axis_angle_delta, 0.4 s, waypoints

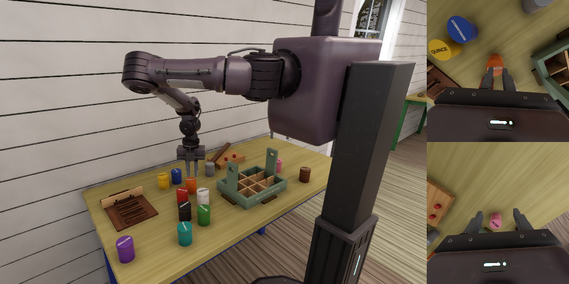R 377 -287 152, 0 0 -100, -67 -75 0, 68. L 412 221 90, 0 0 -100, -62 -78 0, 20. Base. Camera -340 669 575, 75 -55 -37, -60 -80 0

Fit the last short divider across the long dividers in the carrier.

right position: 0.0 0.0 0.1
left position: 5.3 10.4 0.0; rotation: 0.00 0.00 -1.00 25.7
base: 0.0 0.0 0.0
